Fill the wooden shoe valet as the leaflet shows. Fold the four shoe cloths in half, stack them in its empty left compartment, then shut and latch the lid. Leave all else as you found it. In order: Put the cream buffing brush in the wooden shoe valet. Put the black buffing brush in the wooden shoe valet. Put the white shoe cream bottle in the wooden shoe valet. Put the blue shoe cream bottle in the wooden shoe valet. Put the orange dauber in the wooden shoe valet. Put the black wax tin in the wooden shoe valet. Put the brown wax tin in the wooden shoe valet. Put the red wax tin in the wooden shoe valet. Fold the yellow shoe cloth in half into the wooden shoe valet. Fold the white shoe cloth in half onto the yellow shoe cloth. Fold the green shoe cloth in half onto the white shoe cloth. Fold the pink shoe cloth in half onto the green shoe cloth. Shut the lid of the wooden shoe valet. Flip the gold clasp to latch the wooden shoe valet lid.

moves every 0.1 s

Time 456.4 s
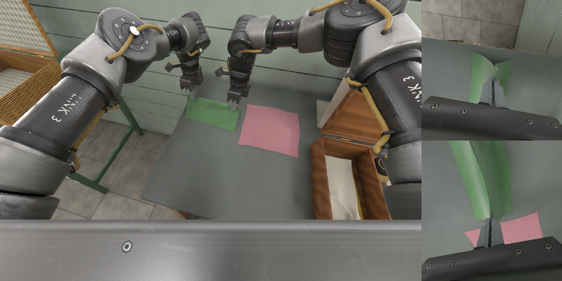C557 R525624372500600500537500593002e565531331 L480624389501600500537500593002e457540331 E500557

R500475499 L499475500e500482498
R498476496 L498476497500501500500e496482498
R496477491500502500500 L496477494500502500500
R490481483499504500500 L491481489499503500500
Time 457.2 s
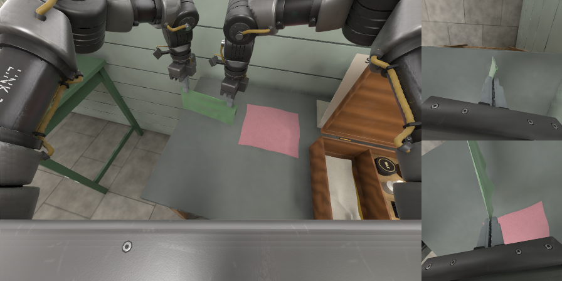C557 R518609361500600500544500590002e567520329 L475609382501600499544500590002e441523330 E500557

R481491469499507500500e492487496 L486490479500507500500
R481491470500507499500e489482494 L486491479500507500500
R481491469500507499500e489485495 L486491479500507500500
R481491469499507500500e491490496 L486491479499507500500
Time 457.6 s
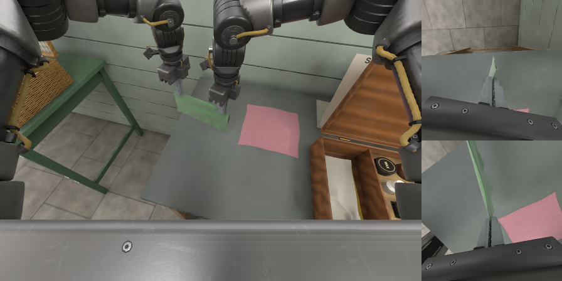C557 R509605347500600500554500584002e564515327 L469605372501600500554500584002e428517328 E500557

R481491470499506500500e490494497 L487491479499507500500
R481491470499506500500e488495497 L488492479499507500500
R480491469499507500500 L487491479500507500500
R480491470500507500500 L486491479500506500500
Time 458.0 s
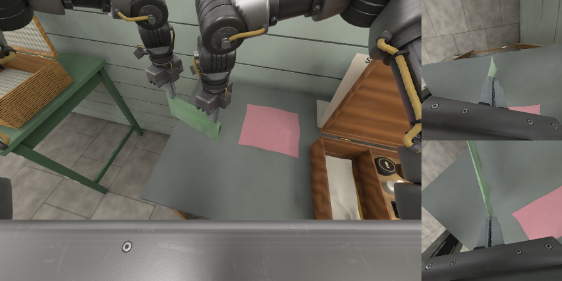C557 R501601335500600500562500579002e559512325 L463601364501600500562500579002e418512325 E500557

R480491470500507500500 L486490479500506500500
R480491470500507500500 L487491479499507500500
R481491471499506500500 L488492479499507500500
R484493476499505500500 L490493483500505500500
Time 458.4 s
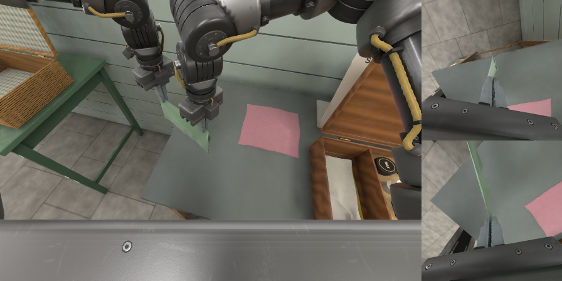C557 R493597323500600500569500573002e552510324 L458597355501600499569500572002e409509322 E500557

R489495483499504500500 L492495488500504500500
R494498490 L496497494
L499499498
R501500500500500500500
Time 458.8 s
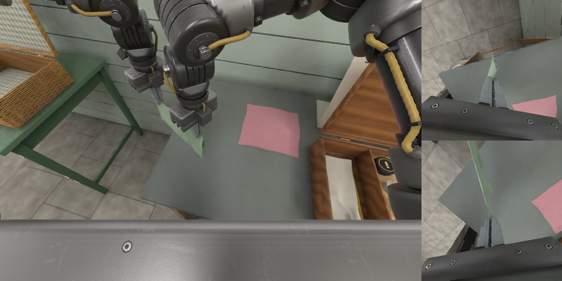C557 R490596318500600499571500570002e549509323 L456596352501600499572500570002e406507320 E500557

hold
hold
hold
hold
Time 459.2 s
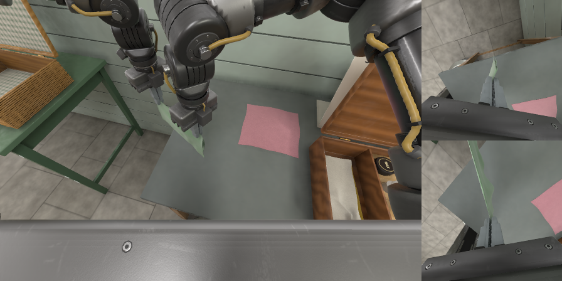C557 R490596318500600500571500570002e549509323 L456596352501600499571500570002e406507320 E500557

hold
B500500498
B500500492
B500500482
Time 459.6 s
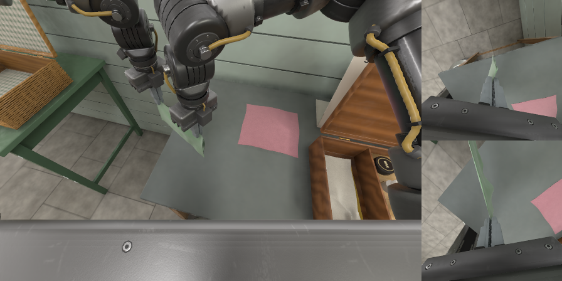C557 R490596318500600500571500570002e549509323 L456596352501600499571500570002e406507320 E500557

B500500472
L502500500 B500500464
R502500500 L502500500 B500500455
B500500447
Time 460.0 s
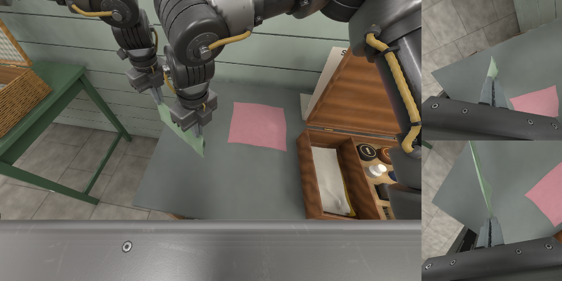C557 R490596318500600500571500570002e549509323 L456596352501600499571500570002e406507320 E500557

B500500440
L501499500 B500500434
R502500499 B500500430
B500500425
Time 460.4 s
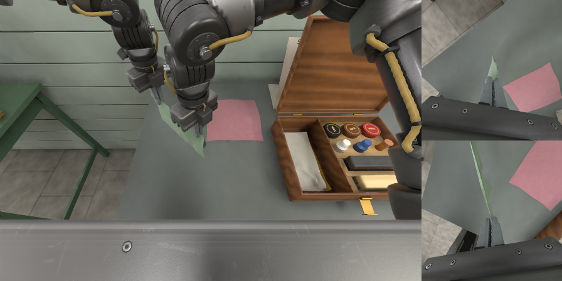C557 R490596318500600499571500570002e549509323 L456596352501600499571500570002e407507320 E500557

L501500500 B500500422
R501499500500501500500 B500500421
B500500419
B500500419
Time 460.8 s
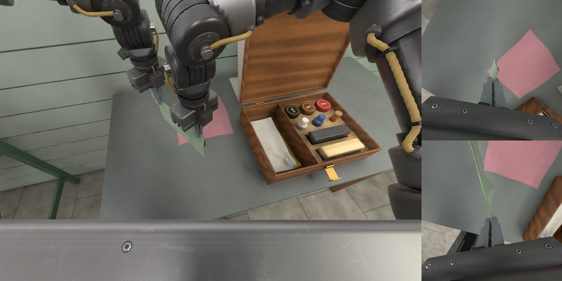C557 R490596318500600500572500569002e549509323 L457596352501600499571500570002e407507320 E500557

B500500421
R500500499 B500500422
B500500426
B500500432
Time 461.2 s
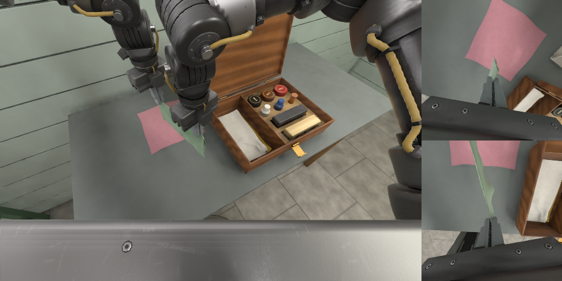C557 R490596318500600500572500569002e549509323 L456596352501600499571500570002e406507320 E500557

B500500437
B500500444
B500500452
R499500499 B500500459
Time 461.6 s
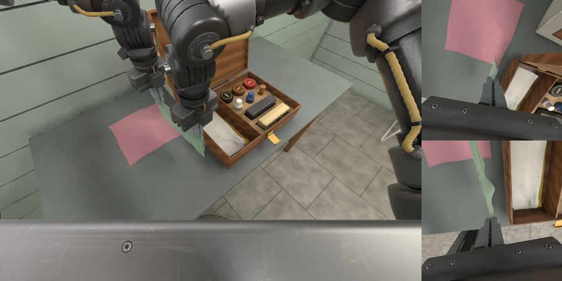C557 R490596318500600500572500569002e549509323 L456596352501600499571500570002e406507320 E500557

L498500500 B500500468
B500500476
B500500485
R499500499500499500500 L498500499
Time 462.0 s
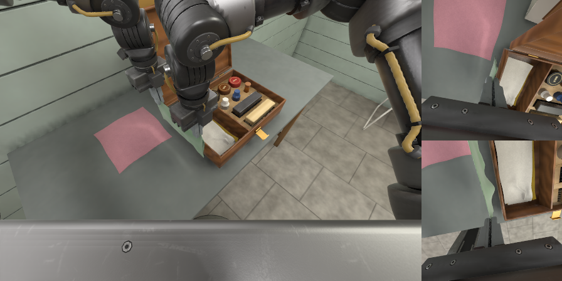C557 R490596318500600500572500569002e549509323 L456596352501600499571500570002e406507320 E500557

hold
hold
L500499500
hold
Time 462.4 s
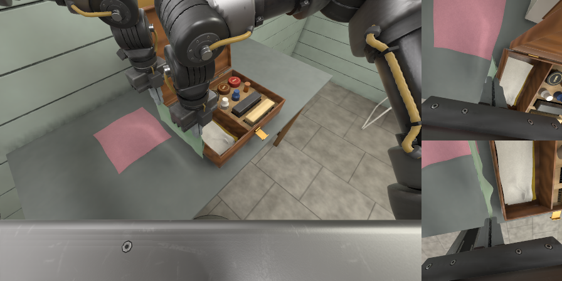C557 R490596318500600500571500570002e549509323 L456596352501600499571500570002e406507320 E500557

hold
hold
hold
hold
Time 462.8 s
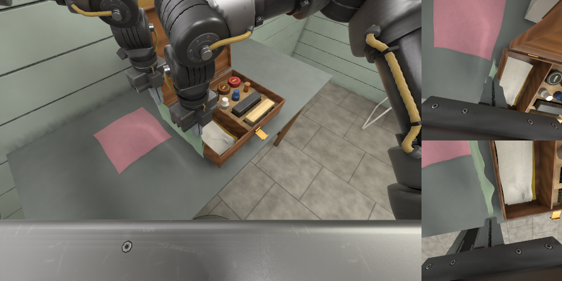C557 R490596318500600500571500570002e549509323 L456596352501600499571500570002e406507320 E500557

hold
hold
hold
hold
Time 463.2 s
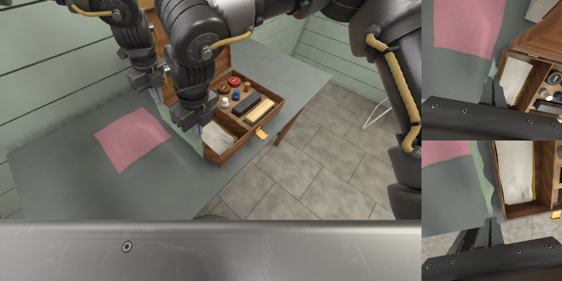C557 R490596318500600500571500570002e549509323 L456596352501600499571500570002e406507320 E500557

hold
hold
R503499502 L504499503
R507499506e506492497 L508499506501499501500
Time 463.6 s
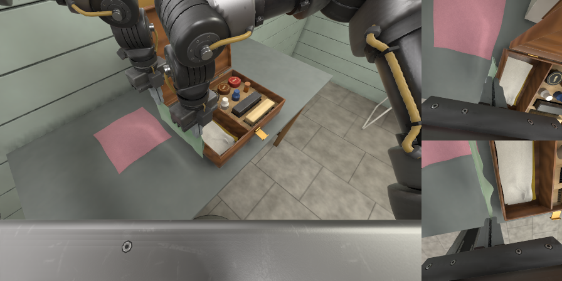C557 R490596318500600500571500570002e549509323 L456596352501600499571500570002e407507320 E500557

R513498510e510487495 L513499510
R516498512e514490497 L516498513500501501500
R517498513501501500500 L518498515
R517498514 L518498516501501500500
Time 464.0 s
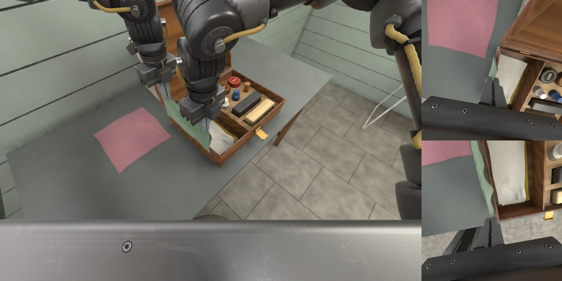C557 R495595323500600500571500570002e554506322 L462595356500600499572501570002e415507322 E500557

R517499514500501499500 L518499516501501500500
R516501513 L516501514
R511508508500501500500 L511508509
R506515504 L505515505
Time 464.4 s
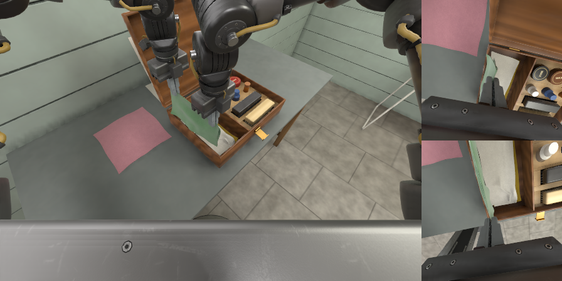C557 R502596328500600500572500569002e560507323 L469596363500600500572500569002e423509325 E500557

R501519501 L501520501
R498520499 L498520499
R497519498 L497520498
R498518497 L498517498
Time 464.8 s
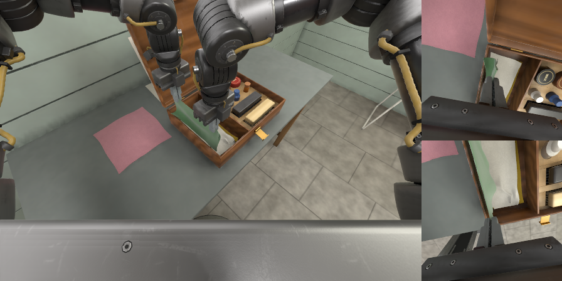C557 R502604328500600500572500569002e559512326 L469604363500600500572500569002e423514327 E500557

R498517497 L498517498
R498517497 L498516498
R499515498 L498515499
R500513499e497506502 L499513499
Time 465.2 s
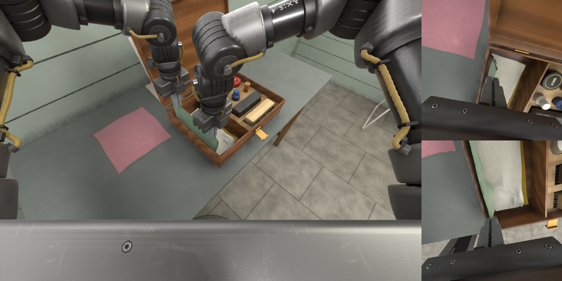C557 R501611327500600500573500569002e557518328 L468611362500600500572500569002e422518328 E500557

R501511501 L501511501
R502510501 L502510501
R503509503 L503510503
R505508505 L505508505
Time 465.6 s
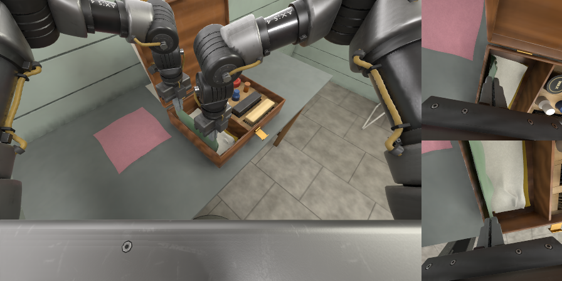C557 R501615328500600500572500569002e557520329 L469615362500600500572500569002e423521329 E500557

R507507506 L506507506
R507507506 L507506506
R507506506 L507506506
R507506506 L507506507
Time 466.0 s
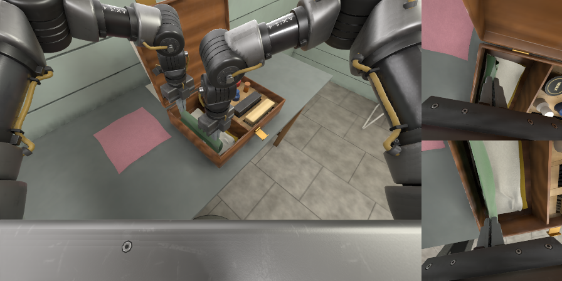C557 R504618331500600500572500569002e559522329 L471618365500600500572500569002e426524330 E500557

R508506506 L507507507
R508507506 L507507507
R507508507 L507508507
R508509508e508512503 L507509507
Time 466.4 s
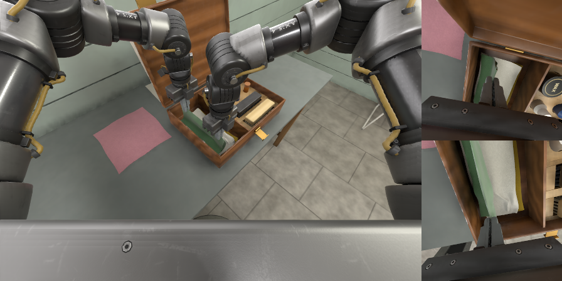C557 R507621333500600500572500569002e562524330 L475621368500600500572500569002e431527331 E500557

R508510508 L507510508
R508511507 L508510508
R508511507 L508510508
R508510507 L508510507
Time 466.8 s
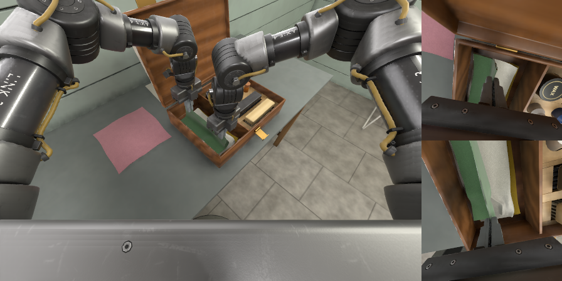C557 R510625336500600500572500569002e565529331 L478625371500600500572500569002e436530332 E500557

R508510507 L508510507
R508510507 L508511507
R508511507 L508511508
R508510508 L508510508
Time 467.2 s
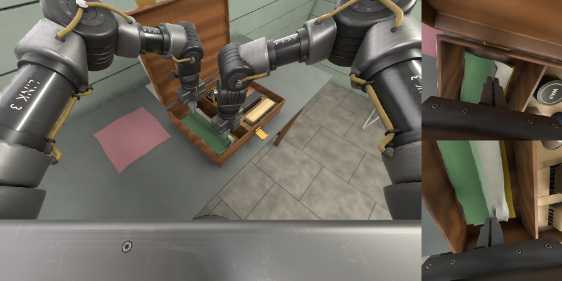C557 R513629339500600500573500569002e567532332 L481629374500600500572500569002e442535333 E500557

R508510508 L508510507
R508510507 L508510507
R508509506 L507509507
R507508506 L507508507
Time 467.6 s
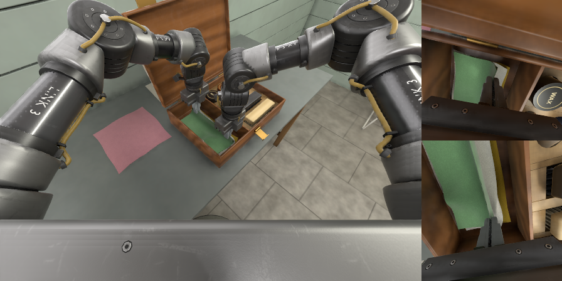C557 R516633342500600500573500569002e570535332 L484633377500600500572500569002e448539332 E500557

R507506507 L506506507501501500500
R506506506 L506506506
R505504504 L505505504
R504503503 L504504503
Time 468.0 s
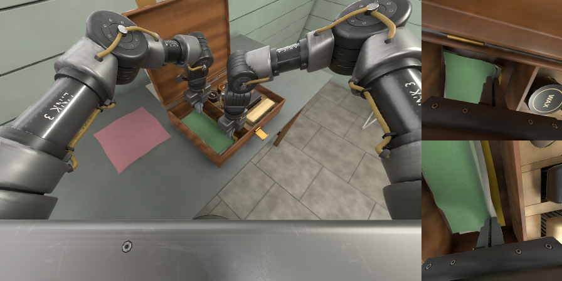C557 R519636345500600500572500569002e571537332 L487636379500600500573500569002e453542332 E500557

L502501502
hold
hold
R500500500500500500515 L499500500500500500515
R500500500500500500514 L500500500500500500514
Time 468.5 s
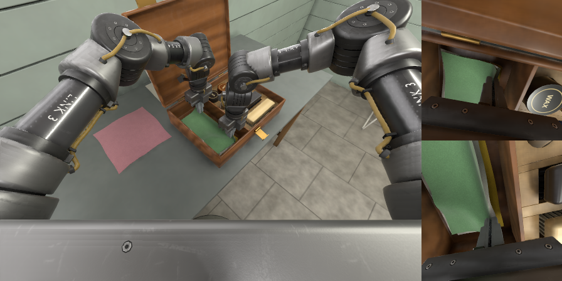C557 R520636346500600500572500569002e572537332 L487637380500600500573500569002e454543332 E500557

L500500500
hold
hold
hold
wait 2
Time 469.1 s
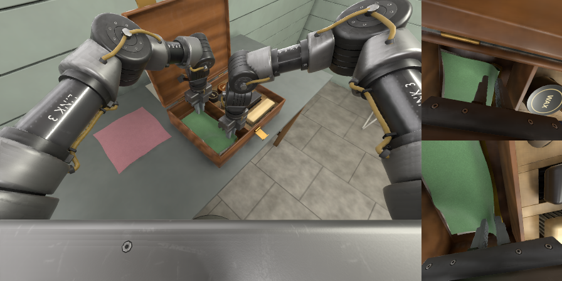C557 R520637346500600500573500569016e572537332 L487637380500600500573500569016e454543332 E500557

R501499500 L501498501499499500500
R501498501 L501497502
R502496502 L502496502
R503495503 L503495502
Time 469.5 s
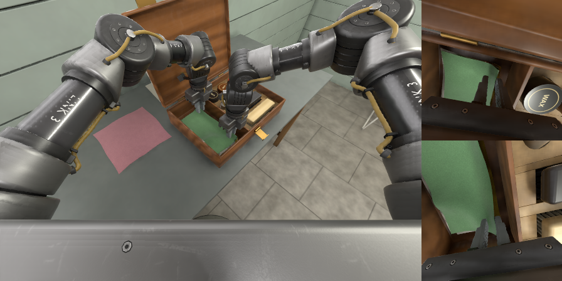C557 R520636346500600500572500569016e572537332 L488635381500600499572501569016e455543331 E500557

R503493503 L503492502
R502490502e501491499 L502491502
R501488501e500487498 L501488501
R500487500e501488498 L501487500
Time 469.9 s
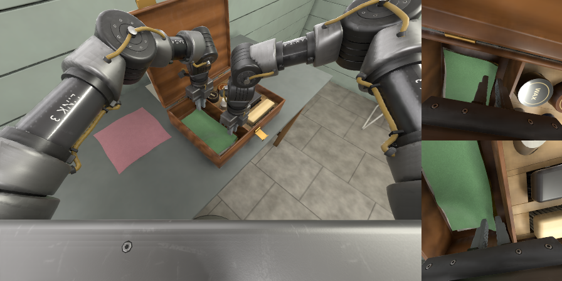C557 R521632347500600500573500569016e573533331 L489632381500600500572500569016e457541331 E500557

R500490499 L500489500
R500491500 L500492500
L500496500
R500498500
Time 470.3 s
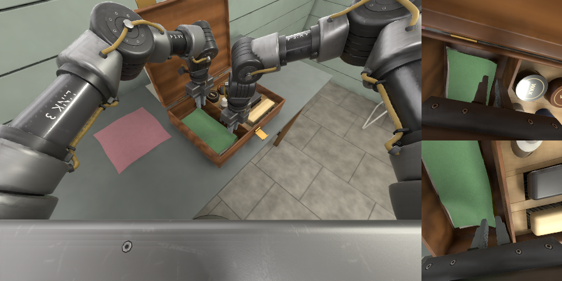C557 R521629347500600500573500569016e573531331 L489629381500600500572500569016e456539331 E500557

hold
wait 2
R499493499500500500506 L499493499500501500506
R498485498 L498485498
R496475496 L496475496
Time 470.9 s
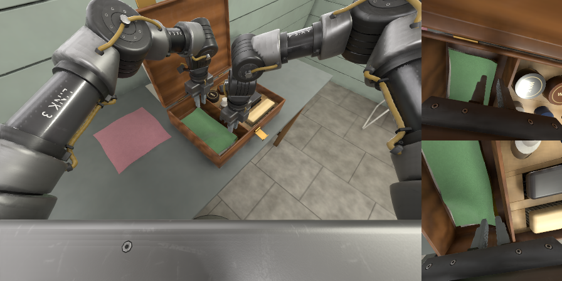C557 R521626346500600500572500569020e573529330 L488626381500600499573500569022e455536330 E500557

R496470495500500500504 L494470494501499499500
R498471494499496500500 L493471489501496499500
R501478493499492500500 L491478483500492500504
R503487493500489500500 L491487479499489500500
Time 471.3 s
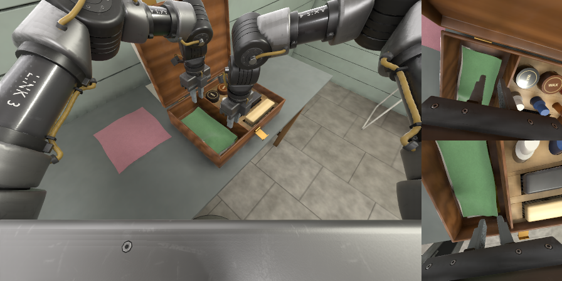C557 R520615344500600500569500573024e575522329 L486615377501600501569499573026e447527331 E500557

R506493493500487500505 L491493478499487500500
R506497494500486500500e504492497 L491497477499487500500
R505498495500486500500 L492498476500486500505
R505499495500487500500 L492498476500486500500
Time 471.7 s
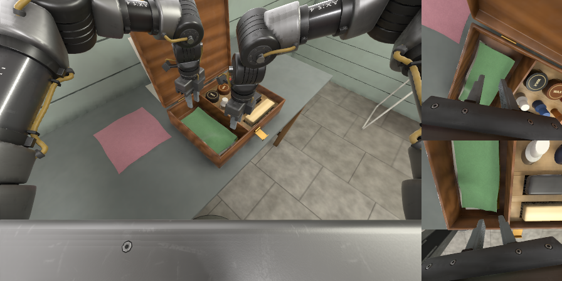C557 R522613342500600500554500584029e576518327 L482613367500600500554499584031e436524331 E500557

R505499495500487500504 L493498476500487500500
R505498496500487500500 L493499476499487500500
R504498496500486500503 L494499475499487500504
R503499496500486500500 L494499475499486500500e485497498
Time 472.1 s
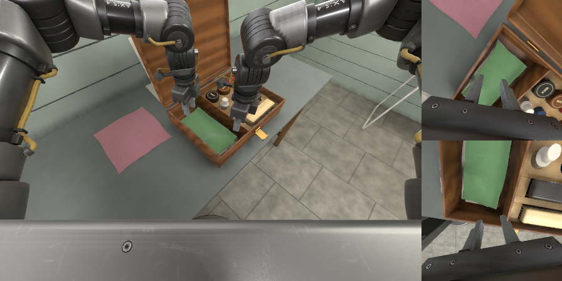C557 R524613340500600500539500592036e578517327 L479613359501600500539499592035e427524330 E500557

R502499496500486500500 L495499475500486500503e487495497
R502498496500487500500 L496498474500486500500e490491496
R502498496500487500505 L496498474500487500500e492490496
R501498497500487500500 L497498474499487500500e492493497
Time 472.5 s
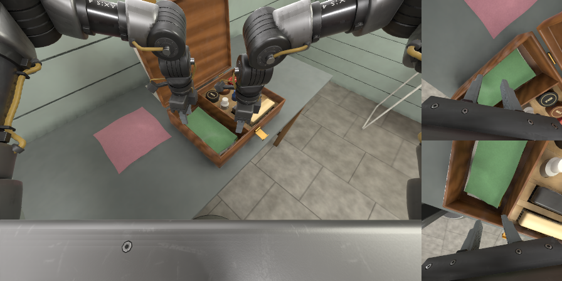C557 R525612338500600500518500598041e579516326 L477612347500600501518499598038e423520329 E500557

R501499497500487500500 L497499474499487500504e492497498
R500499497500487500500 L497499475499486500500
R499499497500487500503 L498499476500487500500
R499498497500489500500 L499499479500489500500
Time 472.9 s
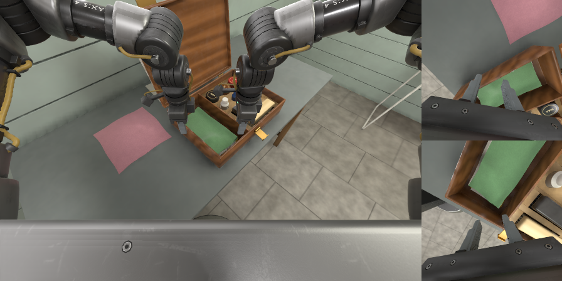C557 R525612337500600500499500600044e579515326 L476612337500600500499500600042e420520328 E500557

R499499498500492500500 L499499484499492500500
R500499499500496500500 L499499492499496500500
R500500500 L500500497
L500500500
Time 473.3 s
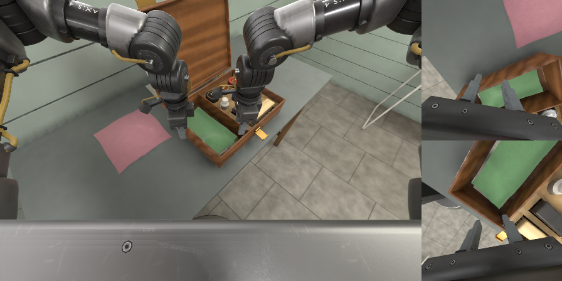C557 R525611337500600500492500600044e579514325 L476611333500600500492500600042e419520328 E500557

hold
hold
B500500503
B500500511
B500500523
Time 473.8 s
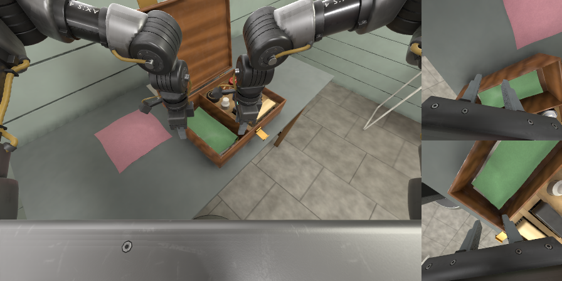C557 R525611337500600500492500600044e579515326 L476611333500600500492500600042e419520328 E500557

B500500536
R498500500 L498500500 B500500547
R497500500500499499500 B500500556
L498500499 B500500564
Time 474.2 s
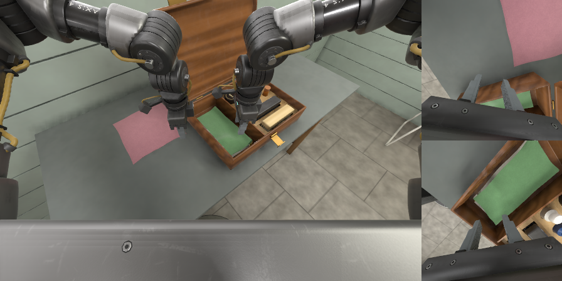C557 R525612337500600500492500600044e579515325 L476611333500600500492500600042e419520328 E500557

L499500499 B500500571
B500500575
B500500576
B500500576
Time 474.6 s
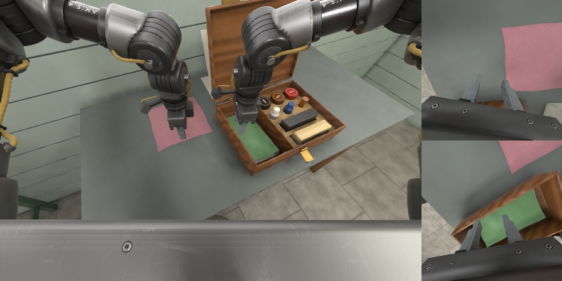C557 R525611337500600500491500600044e578515326 L475612333500600500492500600042e419520328 E500557

B500500575
B500500571
B500500564
B500500555
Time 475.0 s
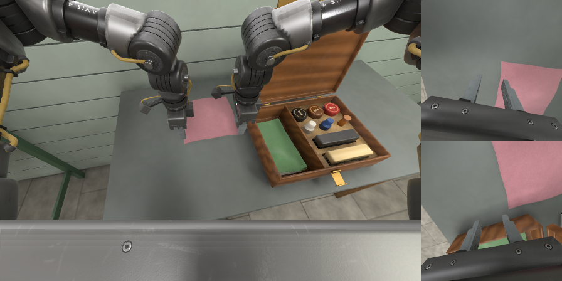C557 R525611337501600500491500600044e579515326 L476612333501600500492500600042e419520328 E500557

B500500547
B500500537
B500500525
R502500500 L501500500 B500500513
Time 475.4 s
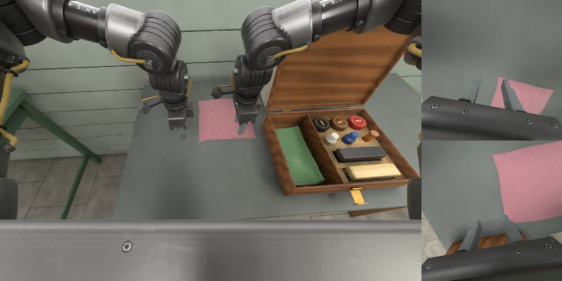C557 R525611337501600500491500600044e578514326 L476612333501600500492500600042e419520328 E500557

L502500500
hold
hold
hold
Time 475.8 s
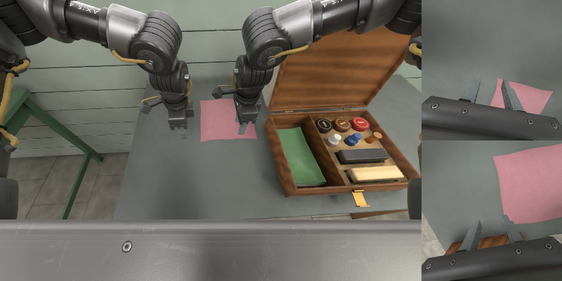C557 R525612337500600500491500600044e578515326 L476612333500600500492500600042e419520328 E500557

hold
L501502510500500500503
L503505521
L505508534
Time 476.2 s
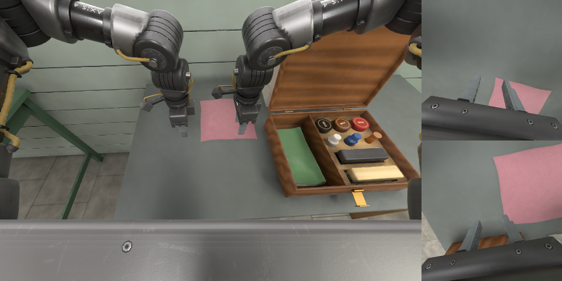C557 R525611337500600500491500600044e579515326 L476612337500600500492500600045e420521329 E500557

L507511544500501500500
L507512549
L507512549501501500503
L510514548
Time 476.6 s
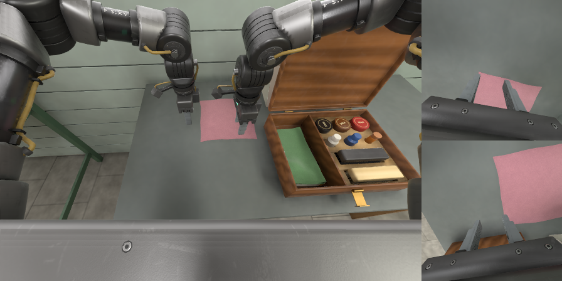C557 R525611337501600500491500600044e579515325 L479617355500600499493501600048e427526331 E500557

L513516544501501500500
L516518535
L518520526
L520522518
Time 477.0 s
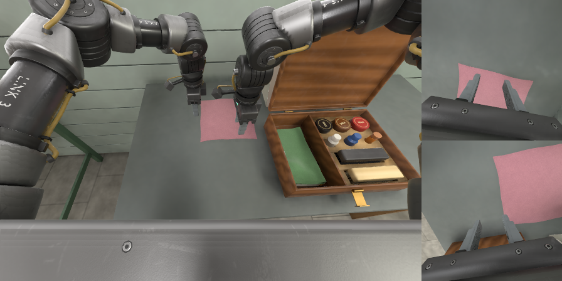C557 R525612337500600500491500600044e578515325 L485624370500600499494501600048e441533332 E500557

L521522513
L518519509
L514514507
L507507504
